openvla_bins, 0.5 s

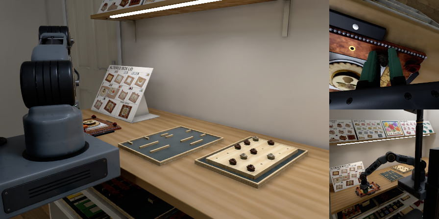R -445 62 1253, 1 97 23, -95 -6 29, 17. Base. Camera 1165, -1 -97 -22

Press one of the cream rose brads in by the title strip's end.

128 127 127 129 128 128 19 128 128 128
